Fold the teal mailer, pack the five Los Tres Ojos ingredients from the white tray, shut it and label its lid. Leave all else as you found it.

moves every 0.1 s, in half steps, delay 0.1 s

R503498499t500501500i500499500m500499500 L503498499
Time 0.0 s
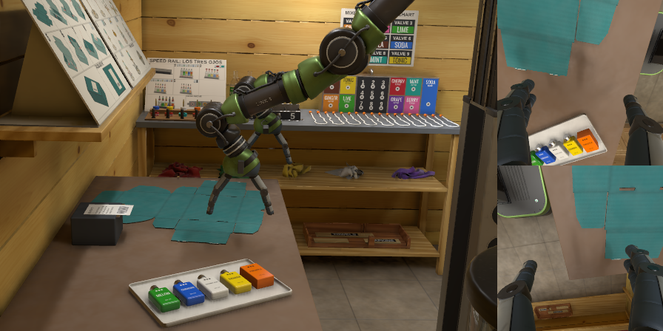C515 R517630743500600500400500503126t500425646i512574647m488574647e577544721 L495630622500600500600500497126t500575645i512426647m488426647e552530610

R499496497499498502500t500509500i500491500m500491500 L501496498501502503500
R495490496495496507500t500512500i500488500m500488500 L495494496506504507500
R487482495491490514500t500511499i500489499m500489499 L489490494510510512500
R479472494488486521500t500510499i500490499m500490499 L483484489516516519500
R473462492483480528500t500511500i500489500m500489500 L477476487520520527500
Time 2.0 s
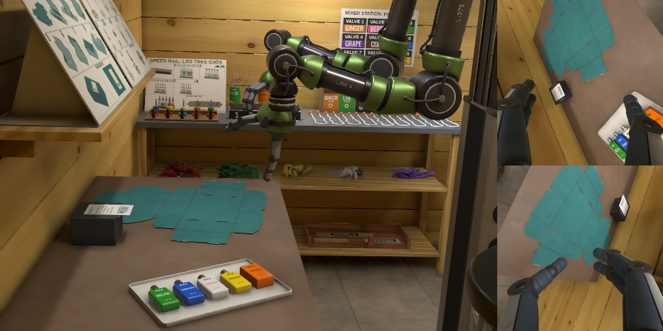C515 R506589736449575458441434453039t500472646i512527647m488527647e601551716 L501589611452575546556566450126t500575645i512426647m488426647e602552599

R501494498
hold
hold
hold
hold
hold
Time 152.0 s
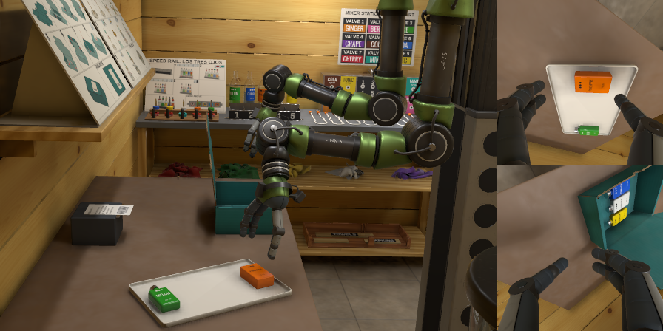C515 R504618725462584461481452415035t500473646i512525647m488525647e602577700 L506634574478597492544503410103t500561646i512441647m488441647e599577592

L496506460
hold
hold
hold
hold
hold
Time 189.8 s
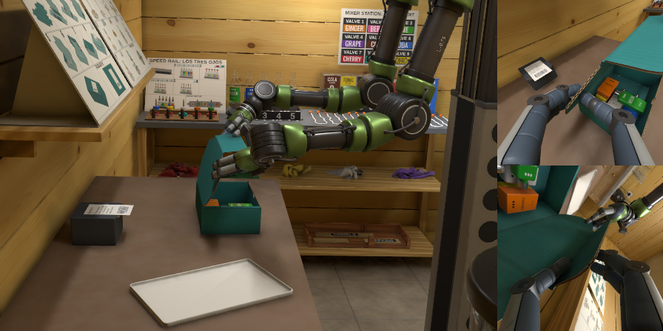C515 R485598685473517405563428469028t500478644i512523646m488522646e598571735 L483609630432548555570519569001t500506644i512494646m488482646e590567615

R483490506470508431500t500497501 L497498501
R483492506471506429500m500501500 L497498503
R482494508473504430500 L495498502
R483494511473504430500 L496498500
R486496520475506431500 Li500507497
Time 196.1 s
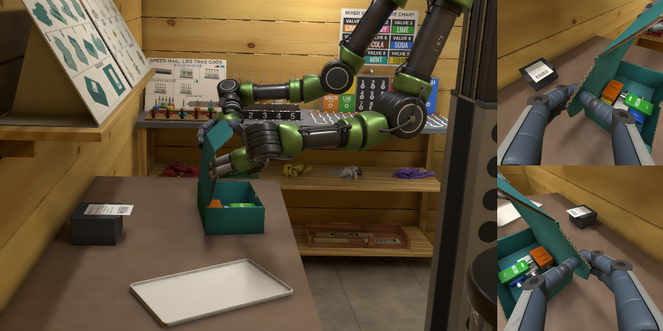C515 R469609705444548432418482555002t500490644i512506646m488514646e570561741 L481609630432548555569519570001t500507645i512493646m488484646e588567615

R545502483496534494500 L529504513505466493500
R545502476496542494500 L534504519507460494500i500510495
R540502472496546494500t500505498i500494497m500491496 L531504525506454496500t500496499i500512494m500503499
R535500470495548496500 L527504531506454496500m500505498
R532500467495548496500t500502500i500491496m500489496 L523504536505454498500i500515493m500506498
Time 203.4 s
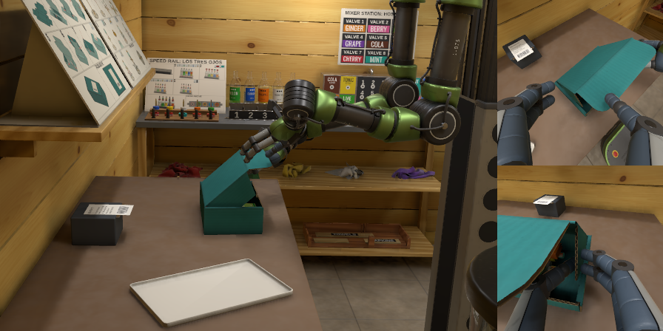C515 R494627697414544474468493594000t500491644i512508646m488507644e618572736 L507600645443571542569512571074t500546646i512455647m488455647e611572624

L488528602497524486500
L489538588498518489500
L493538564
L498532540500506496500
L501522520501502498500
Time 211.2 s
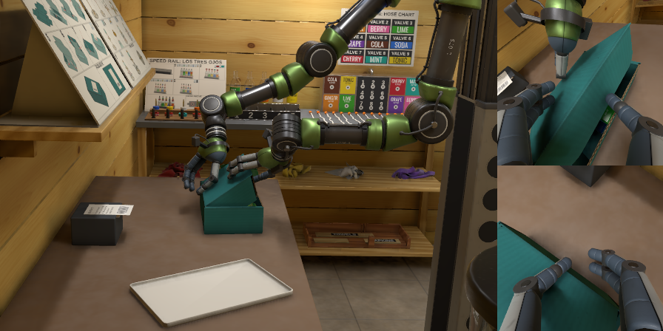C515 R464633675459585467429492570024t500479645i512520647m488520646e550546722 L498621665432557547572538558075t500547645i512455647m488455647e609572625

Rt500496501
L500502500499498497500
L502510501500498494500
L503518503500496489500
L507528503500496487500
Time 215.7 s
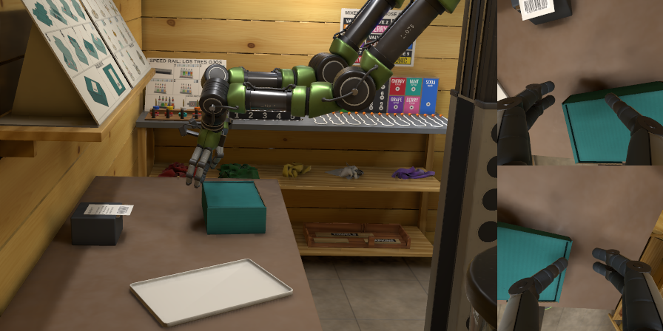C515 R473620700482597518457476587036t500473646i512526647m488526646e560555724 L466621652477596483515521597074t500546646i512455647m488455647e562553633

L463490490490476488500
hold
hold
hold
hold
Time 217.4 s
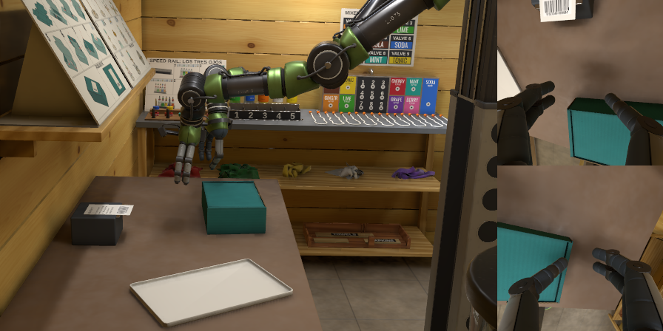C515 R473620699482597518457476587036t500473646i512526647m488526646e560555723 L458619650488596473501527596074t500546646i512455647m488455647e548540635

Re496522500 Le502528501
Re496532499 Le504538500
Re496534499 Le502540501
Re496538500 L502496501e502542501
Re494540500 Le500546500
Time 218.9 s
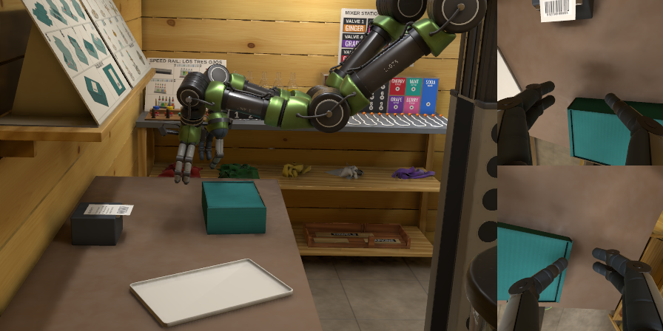C515 R473620699481597517457476587036t500473646i512526647m488526646e558580723 L458619650488596474501527596074t500546646i512455647m488455647e550570635

Re486534497 Le489534502
Re486528497 L503500499e491528501
Re488524498 Le491522501
R502500501e490518498 Le491518501
Re492514499
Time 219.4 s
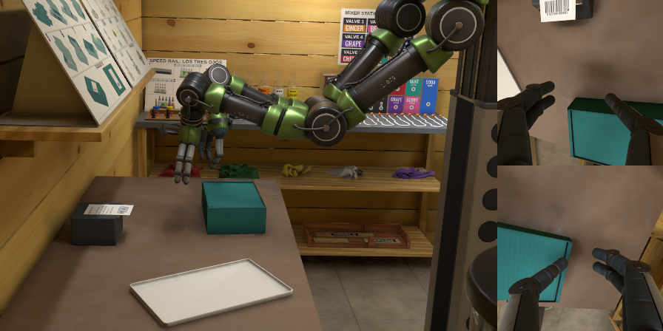C515 R473619699481597518457476587036t500473646i512526647m488526646e556588723 L458619650488596473501527596074t500546646i512455647m488455647e549578635

L502500501
R503500499
hold
hold
hold
R502500501 L481496495494488493500
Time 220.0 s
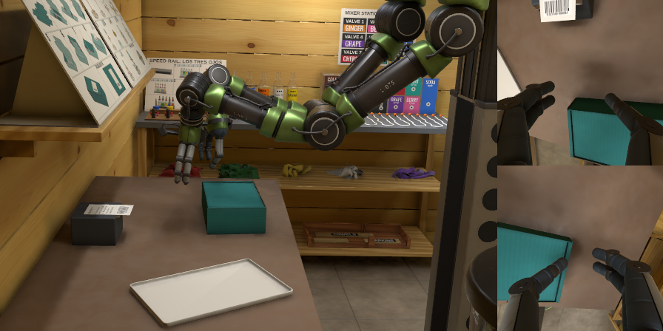C515 R473620699482597518457476587036t500473646i512526647m488526646e556590722 L458619650488596473501527596074t500546646i512455647m488455647e548580635

L459494489490474488500
L447492487487468484500
L452496486486470486500
L459496489487474489500
L476496491492482493500
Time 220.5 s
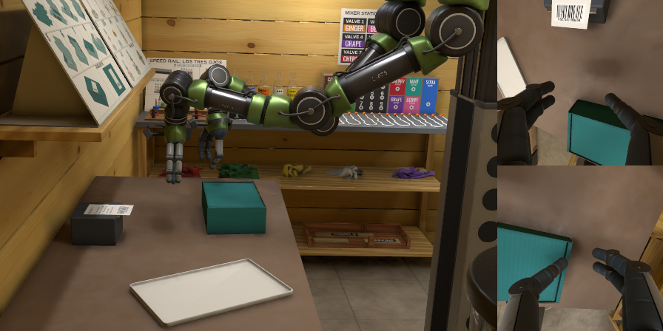C515 R472620699482597518457476587036t500473646i512526647m488526646e555590722 L451619648501594466489534594074t500546646i512455647m488455647e538565637

hold
hold
hold
hold
hold
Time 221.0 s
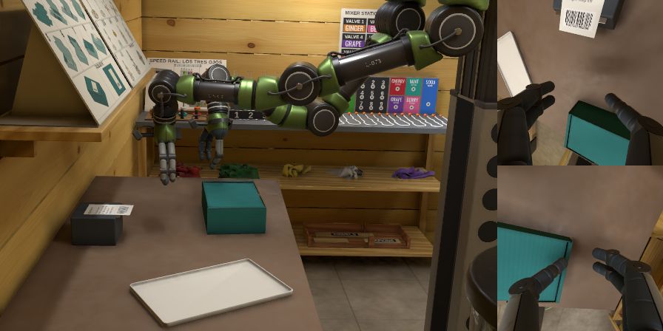C515 R473620699482597518457476587036t500473646i512526647m488526646e556590722 L447619646507593463483537591074t500546646i512455647m488455647e532553638

hold
hold
L509496499
hold
hold
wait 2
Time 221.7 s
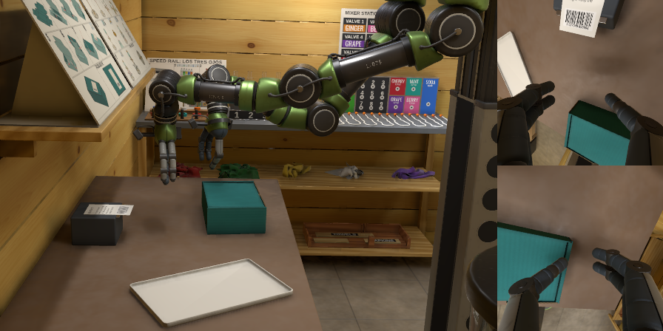C515 R473620699482597518457476587036t500473646i512526647m488526646e556590722 L447618646507593463483537591074t500546646i512455647m488455647e533554638

L496500499499496497500
L495500496497494497500
hold
hold
L509496499
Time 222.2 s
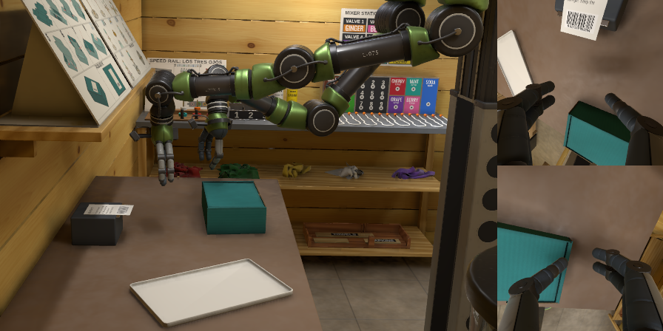C515 R473620699482597518457476587036t500473646i512526647m488526646e556590722 L446619646510592462481539590074t500546646i512455647m488455647e529543639

hold
hold
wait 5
R504494500 L509492499
R504482500e496484499 L509480499e498480499
R503464499e496466499 L509462499e498460499
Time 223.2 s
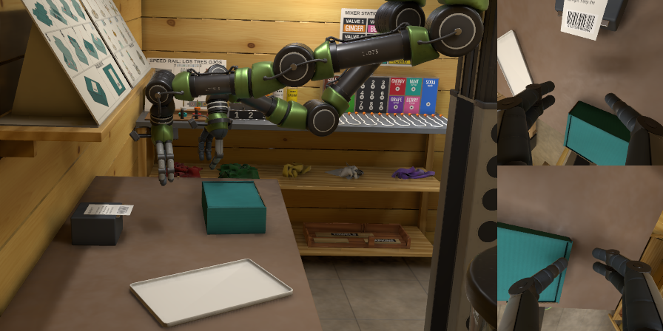C515 R473620699482597518457476587036t500473646i512526647m488526646e556590722 L446619646510592462481539590074t500546646i512455647m488455647e528542639

R503448499e496448500 L509444499e498446499
R502440501e496442500 L510438497e500444500
R502444501e496442500 L511444498e500444500
R502458501e496454500 L510456497e498454499
Le500472500
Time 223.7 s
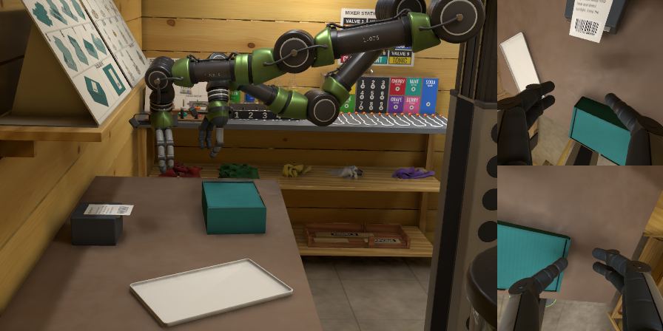C515 R473610699481597518457476587036t500473646i512526647m488526646e555581722 L446609646510592462481539590074t500546646i512455647m488455647e528532639

hold
L509496499
R503496499
hold
hold
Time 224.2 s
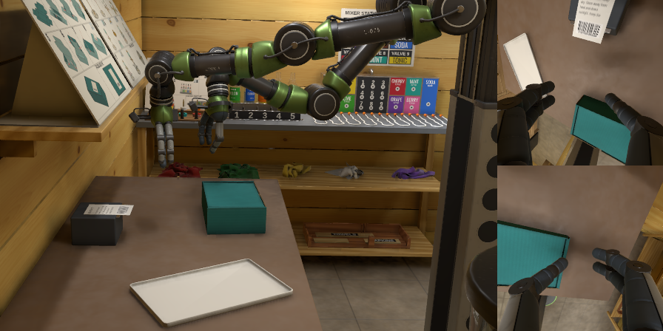C515 R473608699482597518457476587036t500473646i512526647m488526646e556578722 L446606646510592462481539590074t500546646i512455647m488455647e528529639

R503502499499502504500 L510498497497504501500t500498500i500502500m500502500e506526500
R502508501498504506500 L508500496496510505500t500490500i500510500m500510500e515556499
R504520501497508509500 L507504494491520507500t500488500i500512500m500512500
R504532501498508510500 L506508489488530510500t500488500i500512500m500512500
R504546500499504504500 L507510488484536513500t500488500i500512500m500512500
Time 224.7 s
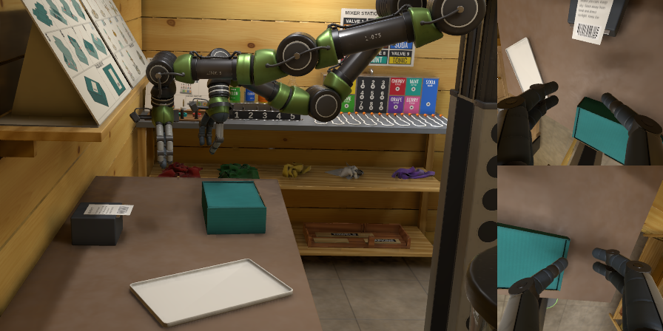C515 R473609699479596517460476588036t500473646i512526647m488526646e557580723 L446607646506592460485540590059t500538646i512462647m488462647e531537639

R503550499501496498500 L505512487484540513500t500492500i500508500m500508500
R503546499503492493500 L503512486482542515500t500496499i500503499m500503499
R502536501503492493500 L500514487482542515500t500497500i500503500m500503500
R503522499 L500514487482542515500t500497500i500502500m500502500
L500514487482540515500t500494498i500505499m500505499
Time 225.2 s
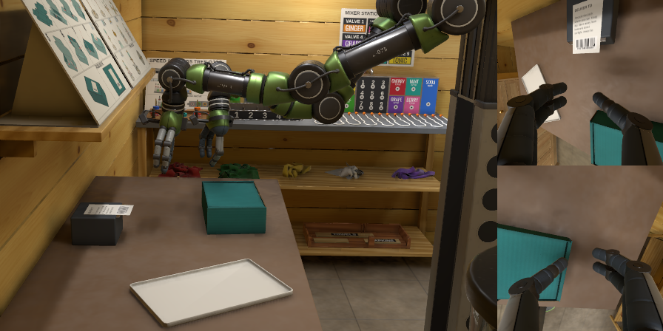C515 R473618699480596517458476588036t500473646i512526647m488526646e559581723 L445609643484586451506550586037t500527645i512473646m488473646e539553640

L501512485482542515500t500499500i500501500m500501500
L501514485482542515500t500496499i500503499m500503499
L499514485482542515500t500501501i500501501m500501501
R502498501 L499514485482542515500t500498500i500502500m500502500
L499514485482542515500t500502501i500501501m500500501
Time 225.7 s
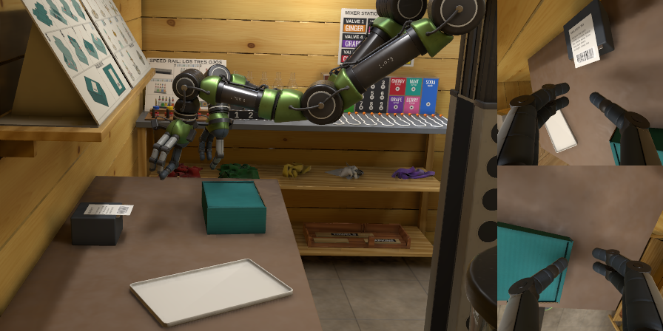C515 R473620699481597517457476587036t500473646i512526647m488526646e559581723 L444612640460576449525563574029t500523645i512476646m488477646e547565639

L499514485482542515500
L499514485482540515500
L499514485482540515500
L500514483482542515500
L500516483484542515500
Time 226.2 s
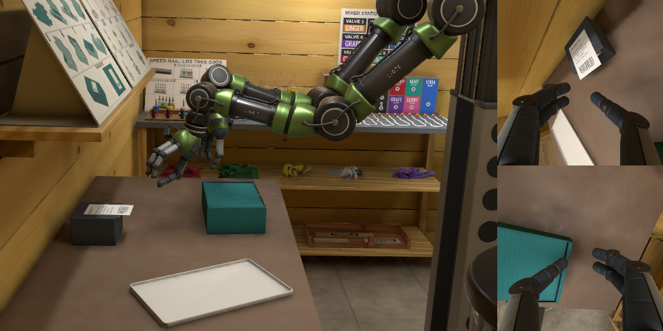C515 R473620699481597517457476587036t500473646i512526647m488526646e559581723 L443616637438564455538574555030t500524646i512477647m488477647e556575637

L498516482484542515500
L497514484484542515500
L497514484482542515500
L497514484482542515500
L497516484482542515500
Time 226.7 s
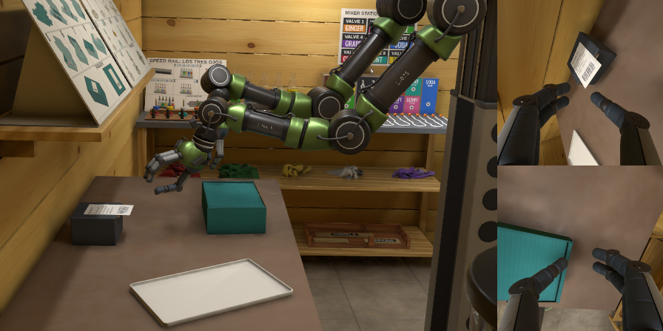C515 R473620699481597517457476587036t500473646i512526647m488526646e559581723 L441619634420552470543584533030t500524646i512477647m488477647e564582633

L498514482482542515500
L498512482484540515500
L499514485484538513500
L499510487488530510500
L501508492491522507500
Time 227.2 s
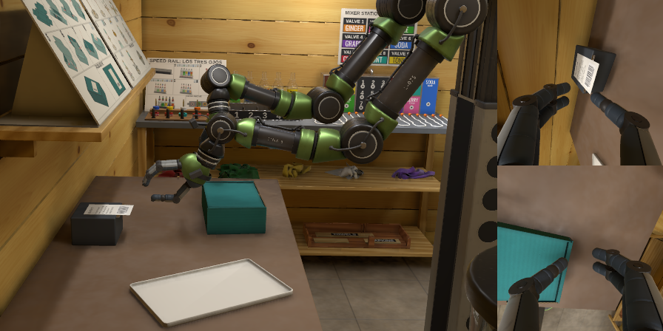C515 R473620699481597517457476587036t500473646i512526647m488526646e559581723 L440622631409541490540591509030t500524646i512477647m488477647e570586628

hold
L503500499497506503500
L502498501
hold
hold
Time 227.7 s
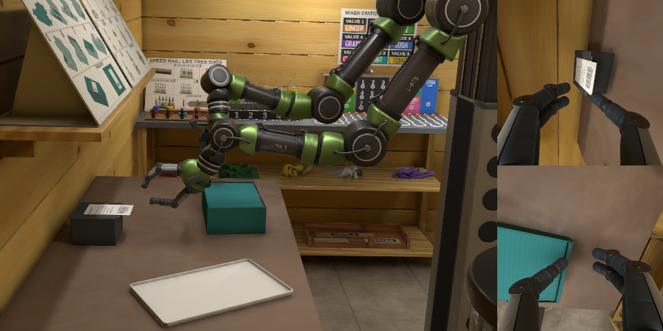C515 R473620699481597517457476587036t500473646i512526647m488526646e559581723 L440623630407537498537593501030t500524646i512477647m488477647e572587627

hold
hold
L500498500
L499498502
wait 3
L493514502
L482532502
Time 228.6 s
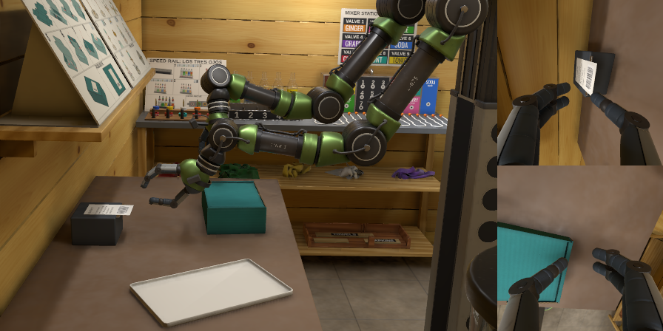C515 R473620699481597517457476587036t500473646i512526647m488526646e559581723 L439623630407537498537593501030t500524646i512477647m488477647e571587627

L467552503500498500500
L458562504
L454554504
L454536502
L461516501
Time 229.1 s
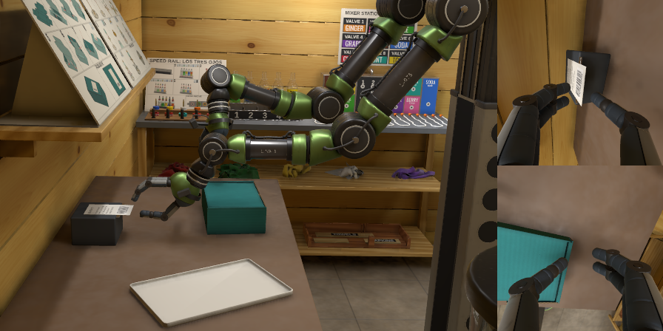C515 R473620699481597517457476587036t500473646i512526647m488526646e559581723 L432633630407537497537593501030t500524646i512477647m488477647e563581628

L473504498
hold
L496498500
hold
L502498501
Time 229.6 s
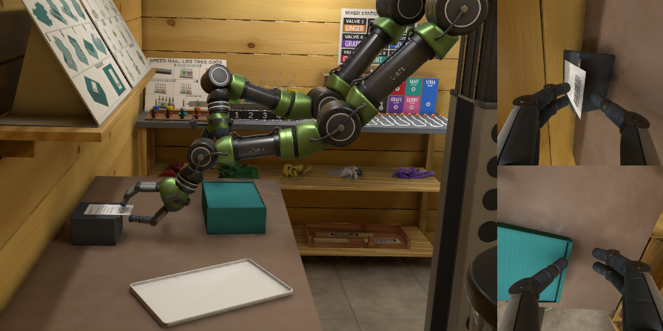C515 R473620699481597517457476587036t500473646i512526647m488526646e559581723 L426635630407537497537593501030t500524646i512477647m488477647e555575628

hold
hold
Lt500495500i500506500m500506500
hold
Lt500495500i500506500m500506500
Lt500495500i500506500m500506500
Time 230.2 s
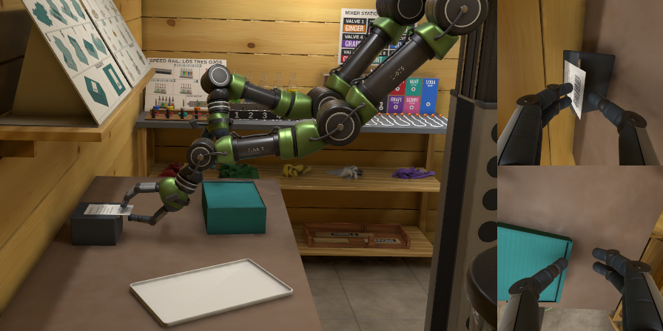C515 R473620699481597517457476587036t500473646i512526647m488526646e559581723 L426635630407537497537593501021t500520646i512482647m488481647e555575628

Lt500495500i500506500m500506500
Lt500495500i500506500m500506500
Lt500495500i500506500m500506500
Lt500495500i500506500m500506500
Lt500495500i500506500m500506500
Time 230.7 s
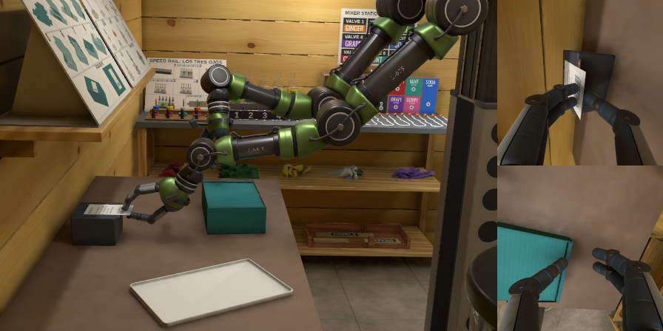C515 R473620699481597517457476587036t500473646i512526647m488526646e559581723 L426635630407538497537593501006t500513646i512490647m488490647e555575628

Lt500495500i500502499m500506499
Lt500495500m500502499
Lt500496498i500505498m500504498
Lt500493496i500509497m500508496
Lt500490495i500512496m500511495
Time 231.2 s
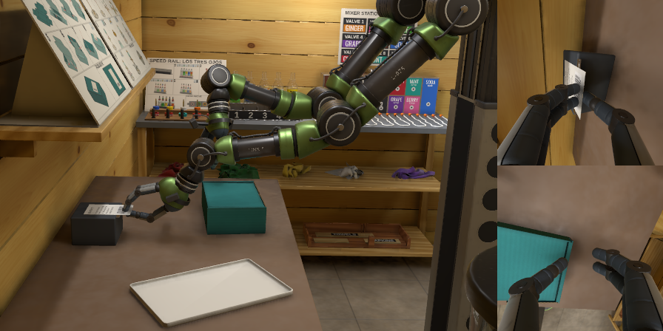C515 R473620699481597517457476587036t500473646i512526647m488526646e559581723 L426635630407537497537593501000t500509646i512492647m488492647e555575628

Lt500490495i500510496
hold
hold
hold
hold
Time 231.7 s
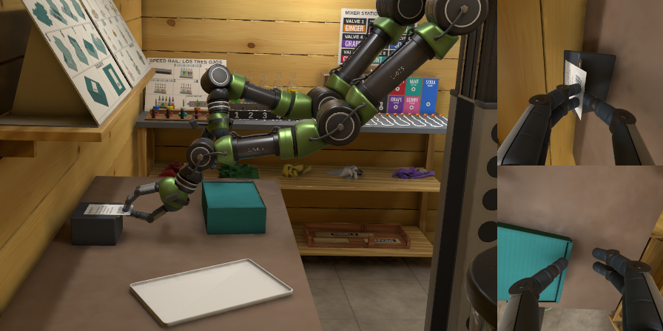C515 R473620699481597517457476587036t500473646i512526647m488526646e559581723 L426635630407537497537593501000t500508645i512494647m488493647e555575628

hold
L506496500
L511492500
L520482503
L534470506
L554454516
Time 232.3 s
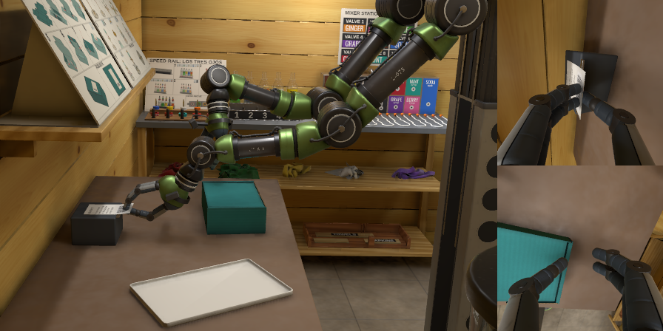C515 R473620699481597517457476587036t500473646i512526647m488526646e559581723 L427634630407538497538593501000t500508645i512494647m488494647e556576628

L567434527
L578430538501498503500
L585434547500498504500
L593442554500498504500
L598446558500498506500
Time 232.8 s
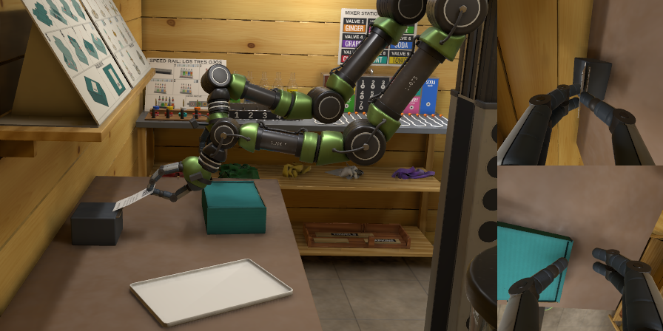C515 R473620699481597517457476587036t500473646i512526647m488526646e559581723 L442622637407537497537593501000t500507644i512494647m488494646e572587630

L604454558500496506500
L610462554500496506500t500493497i500510495
L615474547500496506500
L619484542500496506500
L620492538
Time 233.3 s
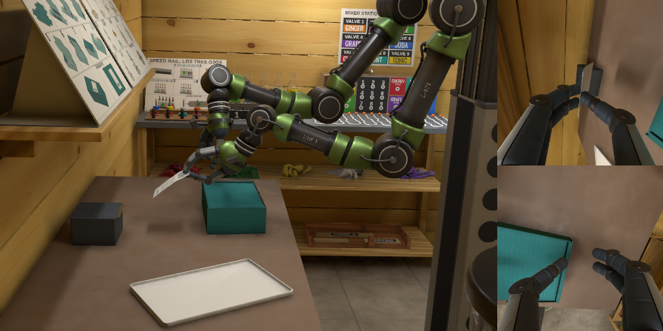C515 R473620699481597517457476587036t500473646i512526647m488526646e559581723 L464614649406534494534594502000t500507644i512495646m488494646e591595631

L621496537500498506500
L618498538500498506500
L612500542500498506500
L593500554500498504500
L566504569
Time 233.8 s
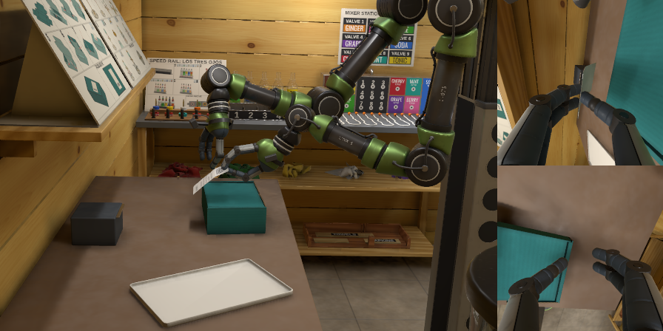C515 R473620699481597517457476587036t500473646i512526647m488526646e559581723 L489613657405530493530595502000t500507644i512495646m488494646e612599628

L539504574499498502500
L516504566
L506504547
L501502526
hold
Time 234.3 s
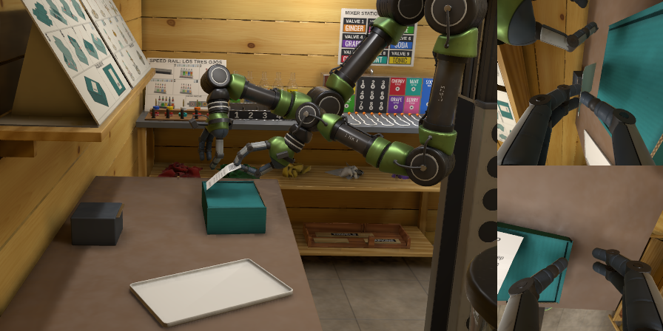C515 R473620699481597517457476587036t500473646i512526647m488526646e559581723 L495614670405529491529596502000t500507644i512495646m488494646e614599628

hold
hold
hold
L500510500
L497522501500498500500
L497538503500494500500
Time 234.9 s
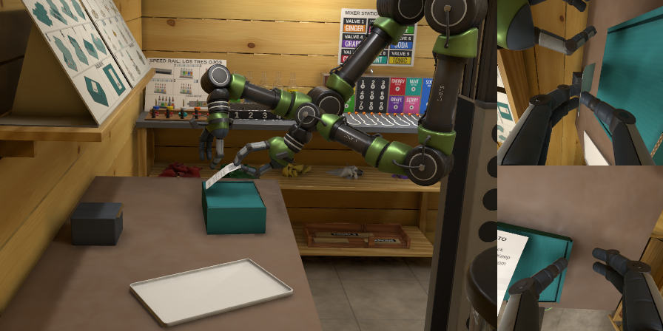C515 R473620699481597517457476587036t500473646i512526647m488526646e559581723 L495615671405529491529596502000t500507644i512495646m488494646e613599628

R503498497 L497544503
R503502482 L501542503500496500500
R501506462 L507536503
R500512436 L516530502
R502518415500502500500 L521526501
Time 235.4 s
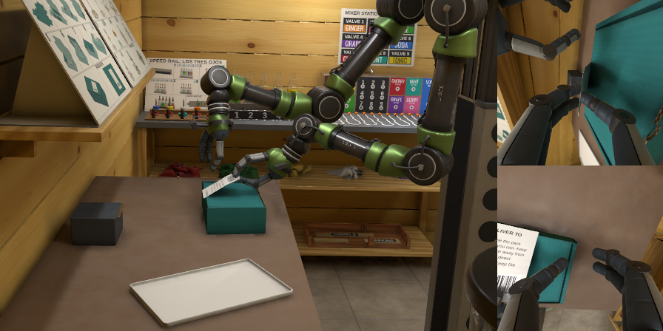C515 R473620696481597517457476587036t500473646i512526647m488526646e559580722 L495624672405529488529596503000t500507644i512495646m488494646e613599629

R504526403 L521522501
R508534405 L516518502
R507538424 Lt500494497
R508538445 L506504500
R505532470
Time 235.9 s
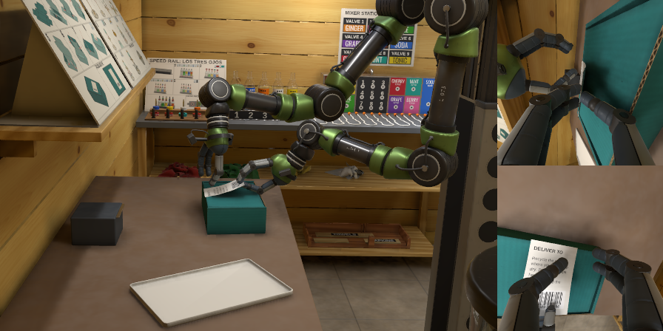C515 R474627677481597518458476587036t500473646i512526647m488526646e557577714 L498627672405529488529596503000t500507644i512495646m488494646e615599627

R502524488
hold
R502508501
Rt500497501
hold
Rt500496501
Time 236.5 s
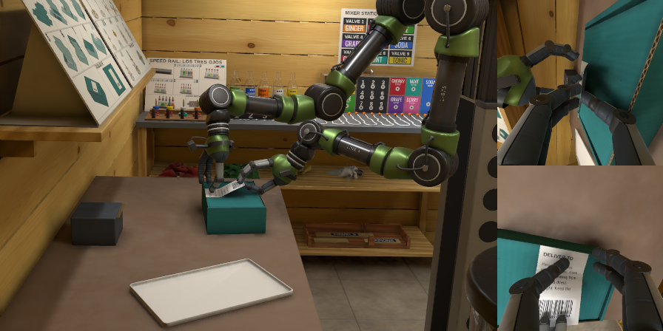C515 R474630675481597517458476588033t500475645i512526647m488526646e557577712 L498628672405530489530595503000t500508644i512495646m488495646e615599627

hold
R503506503t500495501 Lt500497499i500505498m500504498
R506506502 Lt500501500i500501500m500501500
R509506503t500494502 L502498501t500502500i500498500m500498500
R516506504 L501496503t500503500i500497500m500497500
R519506505t500493502 L501494503t500504500i500496500m500496500
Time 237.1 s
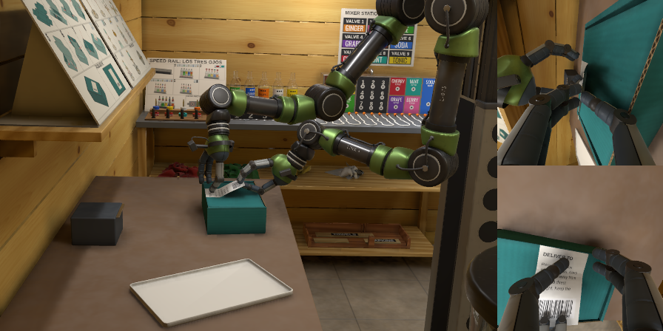C515 R474630675481597517458476588034t500475645i512526647m488526646e557577713 L498628672405530489530595503000t500508644i512494647m488493647e615599627

R524508505 L504494501t500510501i500490500m500491500
R524508505t500493502 L504494501t500514501i500489500m500490500
R522508504t500493502 L502494501t500514501m500492500
R520508503 Lt500511500m500495500
R518508504t500493501 Lt500508500
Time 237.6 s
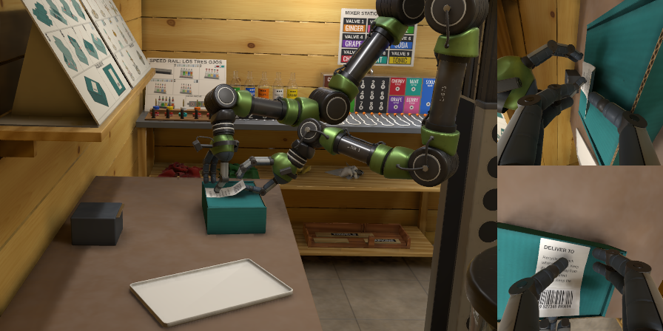C515 R477630675481597517458476588035t500474646i512526647m488526646e560580714 L498626672405529489529596503022t500522645i512482646m488483647e616599627

R514508503
Lt500504501
Lt500503501
Lt500502501
Lt500501501
